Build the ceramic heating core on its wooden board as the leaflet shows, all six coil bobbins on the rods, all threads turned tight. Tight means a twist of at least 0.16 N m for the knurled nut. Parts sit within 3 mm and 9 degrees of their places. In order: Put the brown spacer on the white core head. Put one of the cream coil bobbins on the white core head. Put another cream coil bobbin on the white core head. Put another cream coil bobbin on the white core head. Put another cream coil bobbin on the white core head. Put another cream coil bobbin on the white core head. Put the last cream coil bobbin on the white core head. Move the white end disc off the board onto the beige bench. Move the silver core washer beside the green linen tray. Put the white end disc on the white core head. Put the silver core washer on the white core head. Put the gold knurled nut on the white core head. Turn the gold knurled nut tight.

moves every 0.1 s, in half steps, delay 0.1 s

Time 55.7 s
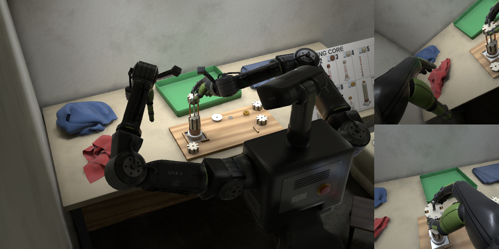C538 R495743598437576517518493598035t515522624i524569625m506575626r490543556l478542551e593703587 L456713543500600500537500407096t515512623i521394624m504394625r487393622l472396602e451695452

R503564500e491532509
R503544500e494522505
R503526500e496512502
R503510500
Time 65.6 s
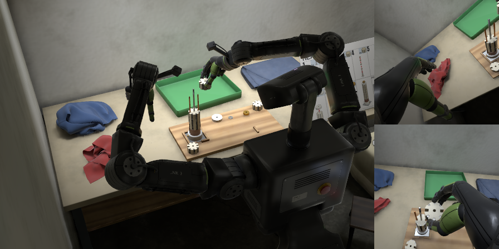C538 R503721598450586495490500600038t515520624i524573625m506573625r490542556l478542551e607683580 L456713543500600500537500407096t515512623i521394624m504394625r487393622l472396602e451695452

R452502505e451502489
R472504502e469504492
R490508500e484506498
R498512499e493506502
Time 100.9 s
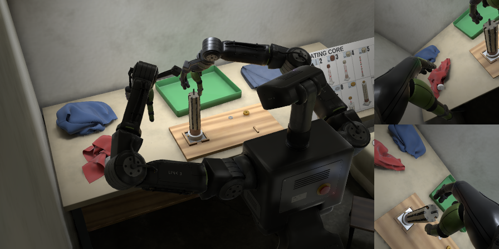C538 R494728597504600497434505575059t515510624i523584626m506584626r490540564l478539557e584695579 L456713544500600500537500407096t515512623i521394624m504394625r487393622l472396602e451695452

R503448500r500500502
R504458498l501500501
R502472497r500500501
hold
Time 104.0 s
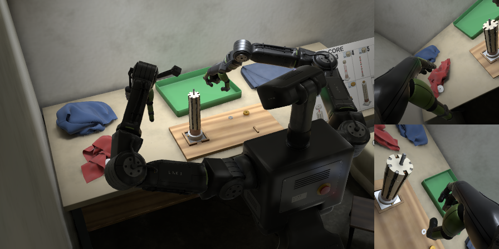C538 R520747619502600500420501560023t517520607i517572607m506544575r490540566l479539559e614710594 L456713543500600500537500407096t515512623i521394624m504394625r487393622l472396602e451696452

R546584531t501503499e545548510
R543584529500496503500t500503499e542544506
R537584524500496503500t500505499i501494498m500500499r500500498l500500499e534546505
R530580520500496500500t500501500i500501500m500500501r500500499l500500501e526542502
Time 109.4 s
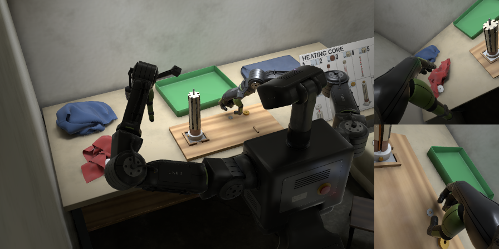C538 R534785630500600500417500555018t517524607i517570608m506544574r490540566l479539559e628730597 L456713544500600500537500407096t515512623i521394624m504394625r487393622l472396602e451696452

R503530500
R503518500
R502508497
hold
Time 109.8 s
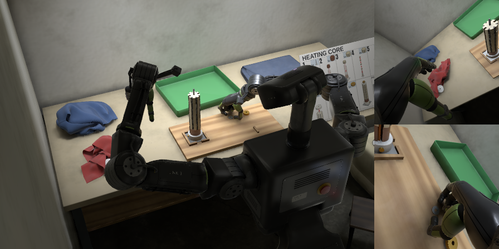C538 R534791629500600500417500555018t517524607i517570608m506544574r490540566l479539559e628734597 L456713544500600500537500407096t515512623i521394624m504394625r487393622l472396602e451696452

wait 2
Rt500505500i500495500
hold
Rt501505500
Ri501495500
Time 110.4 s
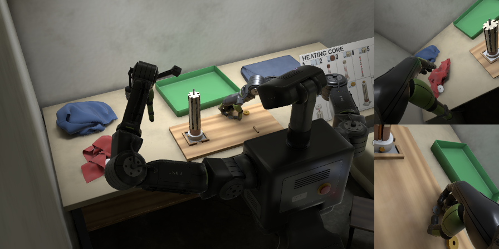C538 R534791629500600500417500555012t517528607i517566608m506544574r490540566l479539559e628734597 L456713544500600500537500407096t515512623i521394624m504394625r487393622l472396602e451696452

Ri501495500
Rt500497500i501495500
Rt499496500i500495500
Ri500495500
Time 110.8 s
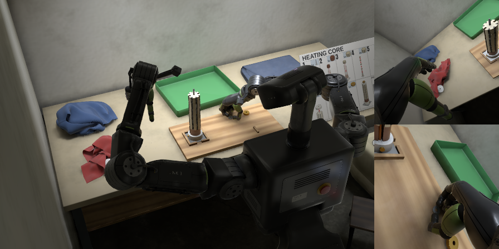C538 R534791629500600500417500555009t518529607i518561608m506544574r490540566l479539559e628734597 L456713544500600500537500407096t515512623i521394624m504394625r487393622l472396602e451696452

R503498500i500495500
Ri501495500
Ri501495500
Ri500495500
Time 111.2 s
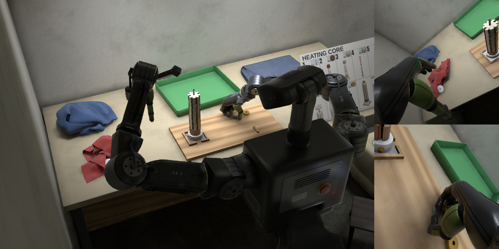C538 R534791629500600500417500555009t517526607i519555608m506544574r490540566l479539559e628734597 L456713544500600500537500407096t515512623i521394624m504394625r487393622l472396602e451696452

Rt500503499i500498499m500500499
Rt501505500i500498500m499500500
Rt501505500
Rt500505500m500500501
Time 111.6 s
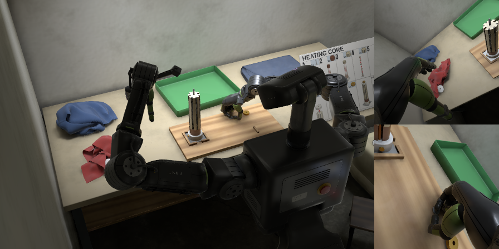C538 R534791629500600500417500555004t517529606i519552608m506544574r490540566l479539559e628734597 L456713544500600500537500407096t515512623i521394624m504394625r487393622l472396602e451696452

Rt500505500
Rt500505500
Rt500505500
Rt500505500
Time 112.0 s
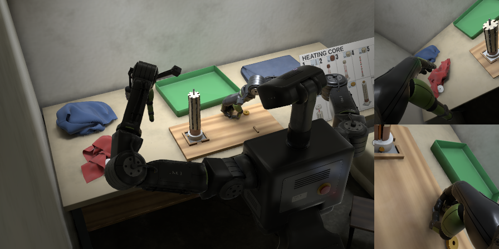C538 R534791629500600500417500555000t518535607i519551608m506543574r490540566l479539559e628734597 L456713544500600500537500407096t515512623i521394624m504394625r487393622l472396602e451696452

Rt500505500
Rt500505500
Rt500505499
R501490498t500502500i500501500
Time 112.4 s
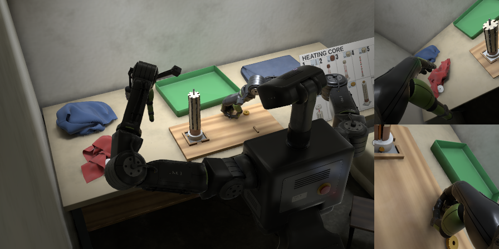C538 R534791629500600500417500555000t517540607i519552609m506544575r490540566l479539559e628734597 L456713544500600500537500407096t515512623i521394624m504394625r487393622l472396602e451696452

R501478498t500495500i499508500
R501468498t500488500i498515499e502476501
R503464500t500485499i498516499e503476500
R503462500
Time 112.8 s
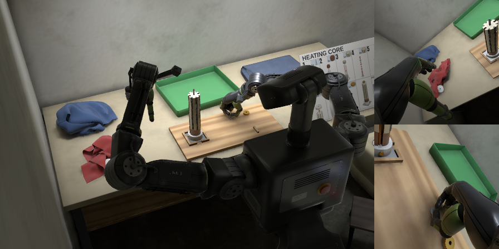C538 R534787629500600500417500555000t517536607i518559608m506544575r490540566l479539559e628732597 L456713544500600500537500407096t515512623i521394624m504394625r487393622l472396602e451696452

R503464500t500493500
R503474500t500497500
R504488498
hold
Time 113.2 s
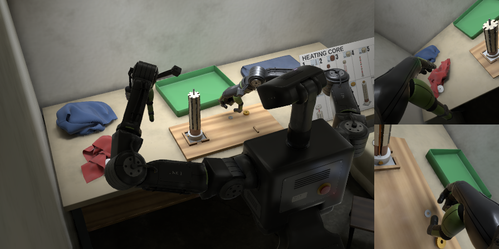C538 R534780629500600500417500555018t517524607i517570608m506544575r490540566l479539559e628728597 L456713544500600500537500407096t515512623i521394624m504394625r487393622l472396602e451696452

R503498500
hold
R501506498
R501522498
R503536500
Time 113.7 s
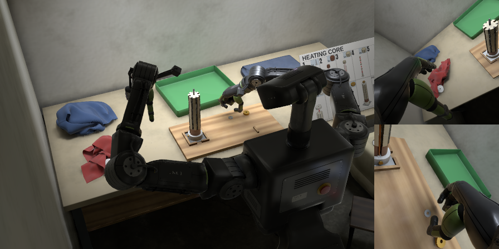C538 R534781629500600500417500555018t517524606i517570608m506544575r490540566l479539559e628729597 L456713544500600500537500407096t515512623i521394624m504394625r487393622l472396602e451696452

R503540500
R503534500
R501522498
R501512498
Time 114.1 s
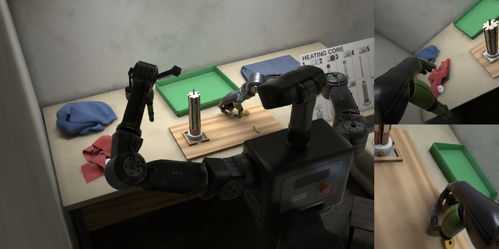C538 R534790630500600500417500555018t517524606i517570608m506544575r490540566l479539559e628733597 L456713544500600500537500407096t515512623i521394624m504394625r487393622l472396602e451696452

hold
hold
hold
Rt500505500i500495500
hold
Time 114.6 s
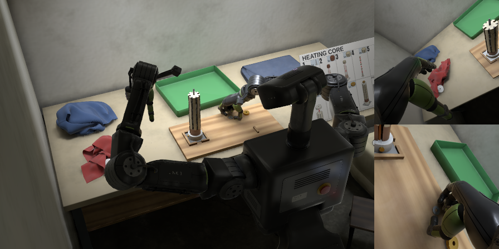C538 R534791629500600500417500555018t517524606i517570608m506544575r490540566l479539559e628734597 L456713543500600500537500407096t515512623i521394624m504394625r487393622l472396602e451696452

Ri500495500
Ri500495500
Rt500501500i500495500
Rt500497500i501495500
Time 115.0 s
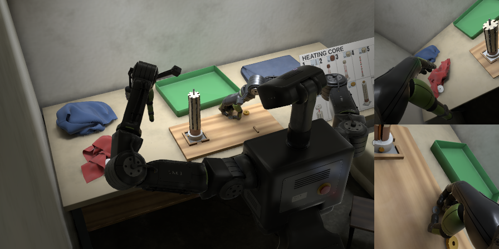C538 R534791630500600500417500555010t517529606i518564608m506544575r490540566l479539559e628734597 L456713544500600500537500407096t515512623i521394624m504394625r487393622l472396602e451696452

Rt500496500i501495500
Ri501495500
Ri501495500
Ri500495500
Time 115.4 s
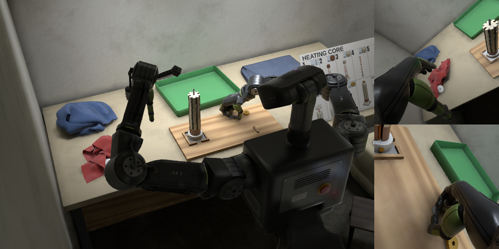C538 R534791630500600500417500555010t517526606i519557608m506544575r490540566l479539559e628734597 L456713544500600500537500407096t515512623i521394624m504394625r487393622l472396602e451696452

Ri500495500
Rt500502500i500499499m500500499
Rt500505499i500497498m500500497r500501498l500500498
Rt500505500i500498500m499500500r500500501l501500500
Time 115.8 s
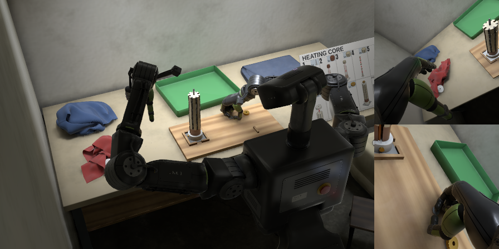C538 R534791629500600500417500555007t517526607i519553608m506544574r490540566l479539559e628734597 L456713544500600500537500407096t515512623i521394624m504394625r487393622l472396602e451696452

Rt500505500m500500501r500500501
Rt500505500l500500501
Rt500505500
Rt500505500
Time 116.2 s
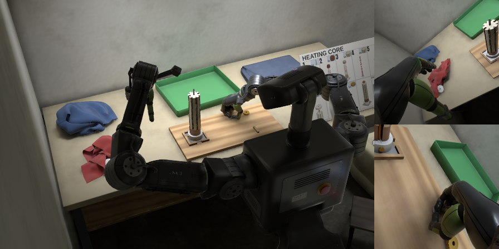C538 R534791630500600500417500555000t517533606i519552608m506543574r490540566l479539559e628734597 L456713544500600500537500407096t515512623i521394624m504394625r487393622l472396602e451696452

Rt500505500
Rt500505500
Rt500505500
Rt500505500
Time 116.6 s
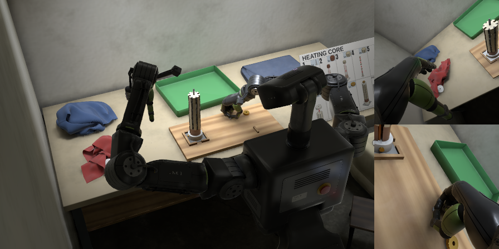C538 R534791630500600500417500555000t517538607i519552608m507544574r490540566l478539559e628734597 L456713544500600500537500407096t515512623i521394624m504394625r487393622l472396602e451696452

Rt500501499i500498499
R503490500t500498499i500500499
R503478500t500492500i499507500
R503468500t500487501i498515500
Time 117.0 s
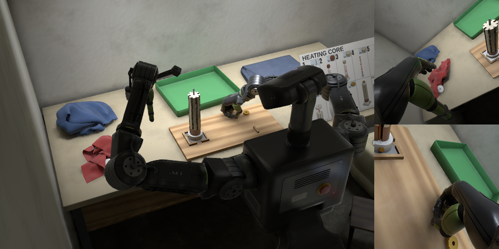C538 R534790630500600500417500555000t517539606i519552608m507544574r490540566l478539559e628733597 L456713544500600500537500407096t515512623i521394624m504394625r487393622l472396602e451696452

R502464497t500487500i498517499
R502464497t500490500i499512499e497478500
R503464500t500495499e497476500
R503474500
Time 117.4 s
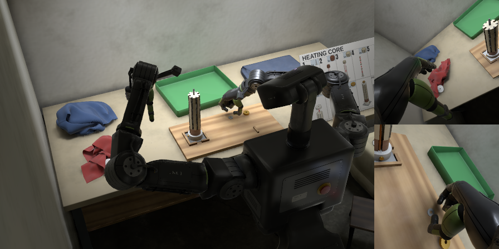C538 R534782629500600500417500555017t517525607i517569607m506544574r490540566l478539559e628729597 L456713543500600500537500407096t515512623i521394624m504394625r487393622l472396602e451695452

R503488500
R503494500
hold
hold
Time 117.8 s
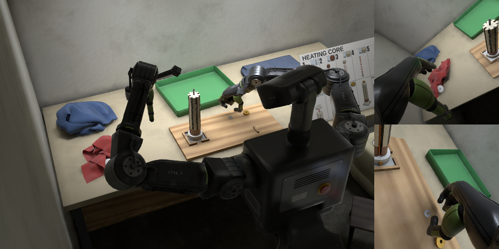C538 R534780630500600500417500555018t517524606i517570607m506544574r490540566l478539559e628728597 L456713544500600500537500407096t515512623i521394624m504394625r487393622l472396602e451696452

R503516500
R503534500
R502542497
R501538498
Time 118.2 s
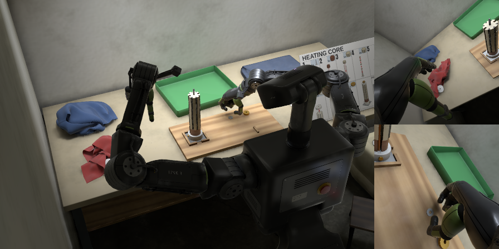C538 R534786629500600500417500555018t517524606i517570607m506544574r490540566l478539559e628731597 L456713544500600500537500407096t515512623i521394624m504394625r487393622l472396602e451696452

R503530500
R503518500
R501508498
hold
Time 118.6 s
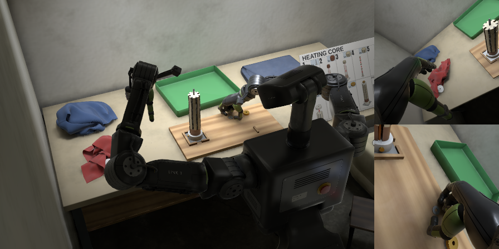C538 R534791629500600500417500555018t517524606i517570607m506544574r490540566l478539559e628734597 L456713544500600500537500407096t515512623i521394624m504394625r487393622l472396602e451696452

hold
hold
Rt500505500i500495500
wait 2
Ri500495500
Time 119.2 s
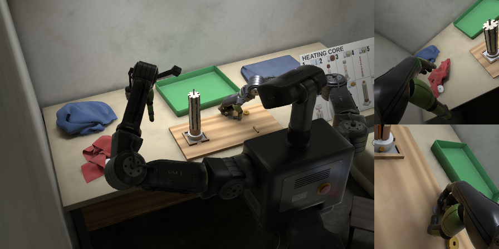C538 R534791629500600500417500555013t517527606i517567608m506544574r490540566l478539559e628734597 L456713544500600500537500407096t515512623i521394624m504394625r487393622l472396602e451696452

Rt500501500i500495500
Rt500497500i501495500
Rt500496500i501495500
Ri501495500
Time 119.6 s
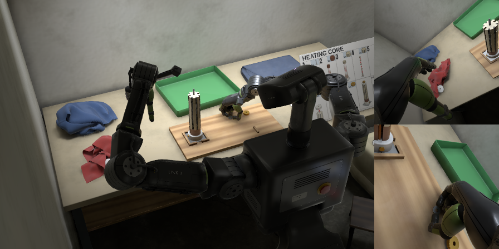C538 R534791629500600500417500555009t517529606i518561608m506544574r490540566l478539559e628734597 L456713544500600500537500407096t515512623i521394624m504394625r487393622l472396602e451696452

Ri500495500
Ri500495500
Ri500495500
Ri501495500
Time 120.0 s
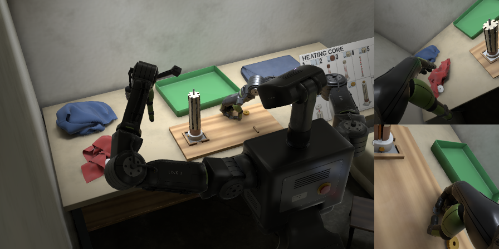C538 R534791629500600500417500555009t517525606i519555608m507544574r490540566l478539559e628734597 L456713544500600500537500407096t515512623i521394624m504394625r487393622l472396602e451696452

Rt500503500i500498499m500500499r500500499
Rt500505499i500498498m500500497r500500497l501500497
R504498498t500506499i500498498
Rm500500497r500500497
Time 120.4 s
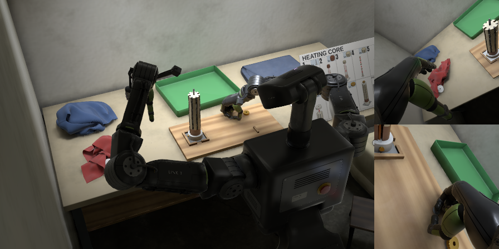C538 R534791629500600500417500555004t517529606i519551607m507544573r490540565l479539558e628734597 L456713544500600500537500407096t515512623i521394624m504394625r487393622l472396602e451696452

Rt500504501i500500502m500500502r500500502l500500502
Rt500504501
Rt500504501i500501501
Rt500505500
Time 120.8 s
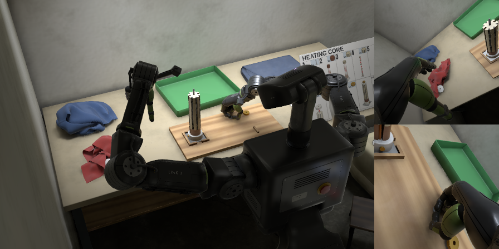C538 R534791629500600500417500555000t517533606i519551608m507544573r490540565l479539559e628734597 L456713544500600500537500407096t515512623i521394624m504394625r487393622l472396602e451696452

Rt500505500
Rt500505500
Rt500505500
Rt500502499
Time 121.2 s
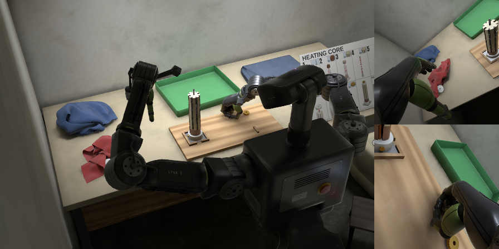C538 R534791629500600500417500555000t517539607i519552608m507544574r490540566l479539559e628734597 L456713544500600500537500407096t515512623i521394624m504394625r487393622l472396602e451696452

Rt500502498i500497499m500500499r500500499
R503490500t501500499i500499499
R501478498t500494500i499507500m499500500r499500500
R501468498t500488500i498516500r500500501
R503462500t499486501i498517500m500500501
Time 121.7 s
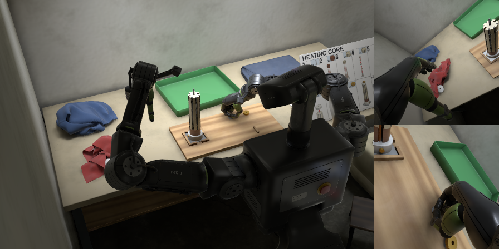C538 R534789629500600500417500555000t517537606i519555607m506544573r490540565l479539559e628732597 L456713544500600500537500407096t515512623i521394624m504394625r487393622l472396602e451696452

R503462500t500489501i498512500
R503464500e497478500
R503474500t500498499
Rt500499499
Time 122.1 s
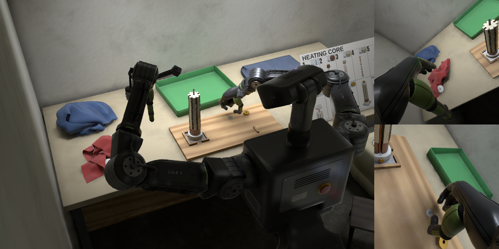C538 R534782629500600500417500555017t517525607i517569608m506544574r490540566l479539559e628729597 L456713544500600500537500407096t515512623i521394624m504394625r487393622l472396602e451695452

hold
hold
R503514500
R503532500
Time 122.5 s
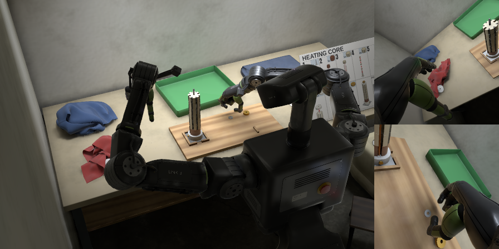C538 R534781630500600500417500555018t517524606i517570608m507544574r490540566l479539559e628728597 L456713544500600500537500407096t515512623i521394624m504394625r487393622l472396602e451695452

R504540498
R502536497
R501528498
R503518500
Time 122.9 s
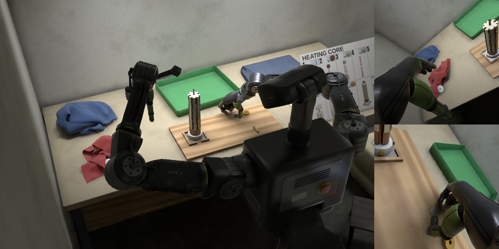C538 R534789629500600500417500555018t517524606i517570608m507544574r490540566l479539559e628732597 L456713544500600500537500407096t515512623i521394624m504394625r487393622l472396602e451695452

R503508500
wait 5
R501498498
hold
hold
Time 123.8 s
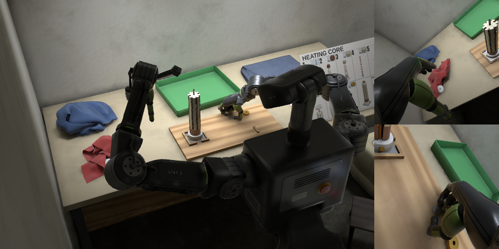C538 R534791629500600500417500555018t517524606i517570608m507544574r490540566l479539559e628734597 L456713544500600500537500407096t515512623i521394624m504394625r487393622l472396602e451695452

hold
Rt500505500i500495500
hold
Ri501495500
Ri501495500
Ri501495500
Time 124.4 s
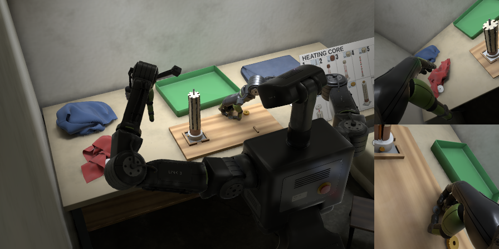C538 R534791629500600500417500555012t517528606i517565608m507544574r490540566l479539559e628734597 L456713544500600500537500407096t515512623i521394624m504394625r487393622l472396602e451695452

Rt500497500i500495500
Ri500495500
Rt500497500i500495500
Ri501495500
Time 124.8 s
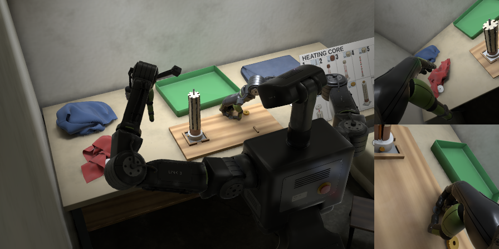C538 R534791629500600500417500555010t517526606i518559608m507544574r490540566l479539559e628734597 L456713544500600500537500407096t515512623i521394624m504394625r487393622l472396602e451695452

Ri501495500
Ri501495500
Rt500501500i500499499
Rt500505499i500498498m500500498r500500498l500500499
